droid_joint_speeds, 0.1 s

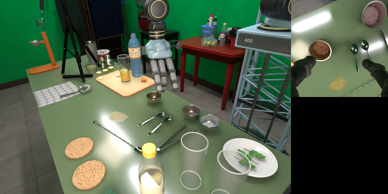R joints 26 32 5 120 3 28 -91, 586 -191 140, 3 6 -100, 40 91 7, 101, tips 0 -64 176, 30 124 157, 0 60 178, -30 124 157. Torso joints 578. Camera 1013 353 475, -47 -72 -51, -82 57 -7

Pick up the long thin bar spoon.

[0.27, 0.27, 0.01, -0.07, -0.03, -0.20, -0.20, 0.34, 0.000, 0.000, 0.000, 0.000, 0.000, 0.000, 0.000, 0.000, 0.000, 0.000, 0.000, 0.000, 0.000]
